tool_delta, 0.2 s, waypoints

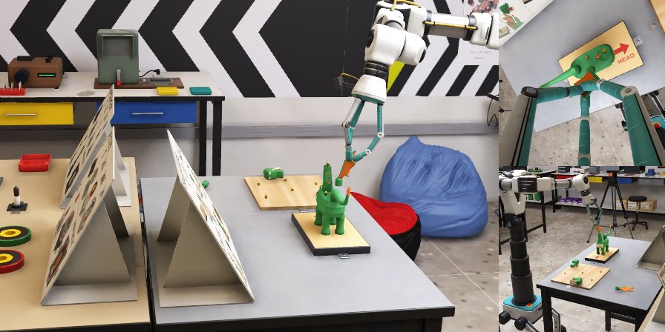R 265 498 1729, -24 95 -22, 72 33 62, 0, tips 0 -2 197, 6 -1 199, -3 8 198. Base. Camera 709, 1 29 96, 100 -3 0

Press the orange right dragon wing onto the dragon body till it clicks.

R501496503501499499528t500515494i475490488m517482490 B500500500
